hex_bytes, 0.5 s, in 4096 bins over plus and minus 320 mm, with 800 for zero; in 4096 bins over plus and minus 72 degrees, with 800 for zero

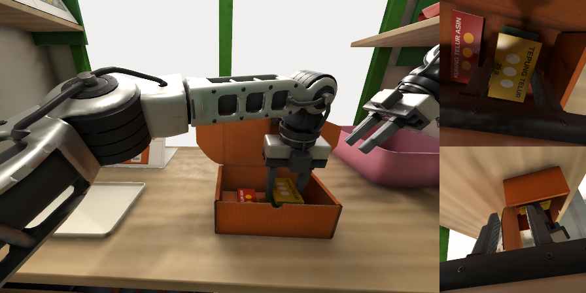R 314 133 368, -59 81 3, -6 0 -100, 38. L 145 223 328, 1 98 18, 100 0 -6, 53. Base. Head 6 21. Camera 290, 0 36 93, 100 0 0

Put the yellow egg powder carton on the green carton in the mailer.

800800800800800800A677EC803869800800800658800800800800800
